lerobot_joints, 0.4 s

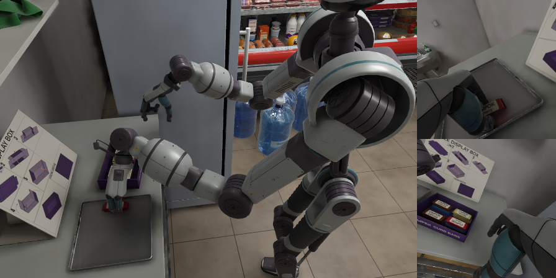R joints 34 27 -20 113 27 -88 27, 670 -175 140, -2 10 -99, 100 8 -1, 56, tips 22 6 153, 21 110 155, 9 54 93. L joints 40 -1 -13 80 -35 -115 105, 728 221 25, 16 5 -99, 25 -97 0, 14, tips 21 -34 153, 23 -82 155, 9 -54 93. Torso joints 556. Base. Camera 276 881 948, 12 -75 -65, -99 -15 -1
{"right_j1.pos": 34.5, "right_j2.pos": 27.0, "right_j3.pos": -19.9, "right_j4.pos": 112.8, "right_j5.pos": 27.3, "right_j6.pos": -88.3, "right_j7.pos": 26.8, "right_grip.pos": 47, "right_thumb_x.pos": 21.6, "right_thumb_y.pos": 5.9, "right_thumb_z.pos": 153.3, "right_index_x.pos": 21.4, "right_index_y.pos": 110.4, "right_index_z.pos": 154.7, "right_middle_x.pos": 8.6, "right_middle_y.pos": 54.2, "right_middle_z.pos": 93.3, "left_j1.pos": 39.8, "left_j2.pos": -1.0, "left_j3.pos": -13.3, "left_j4.pos": 80.4, "left_j5.pos": -35.0, "left_j6.pos": -115.3, "left_j7.pos": 105.3, "left_grip.pos": 12, "left_thumb_x.pos": 21.3, "left_thumb_y.pos": -33.7, "left_thumb_z.pos": 153.3, "left_index_x.pos": 22.9, "left_index_y.pos": -81.9, "left_index_z.pos": 155.0, "left_middle_x.pos": 8.7, "left_middle_y.pos": -54.3, "left_middle_z.pos": 93.1, "t1.pos": 556.5, "forward.pos": 0.0, "left.pos": 0.0, "turn_left.pos": 0.0}

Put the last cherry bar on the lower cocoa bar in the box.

{"right_j1.pos": 34.5, "right_j2.pos": 27.0, "right_j3.pos": -19.9, "right_j4.pos": 112.8, "right_j5.pos": 27.3, "right_j6.pos": -88.3, "right_j7.pos": 26.8, "right_grip.pos": 47, "right_thumb_x.pos": 21.6, "right_thumb_y.pos": 5.9, "right_thumb_z.pos": 153.4, "right_index_x.pos": 21.4, "right_index_y.pos": 111.1, "right_index_z.pos": 154.9, "right_middle_x.pos": 8.1, "right_middle_y.pos": 54.3, "right_middle_z.pos": 93.2, "left_j1.pos": 39.8, "left_j2.pos": -1.0, "left_j3.pos": -13.3, "left_j4.pos": 80.4, "left_j5.pos": -35.0, "left_j6.pos": -115.3, "left_j7.pos": 105.3, "left_grip.pos": 0, "left_thumb_x.pos": 22.1, "left_thumb_y.pos": -38.4, "left_thumb_z.pos": 152.3, "left_index_x.pos": 23.7, "left_index_y.pos": -78.4, "left_index_z.pos": 154.8, "left_middle_x.pos": 8.7, "left_middle_y.pos": -54.3, "left_middle_z.pos": 89.1, "t1.pos": 556.5, "forward.pos": 0.0, "left.pos": 0.0, "turn_left.pos": 0.0}
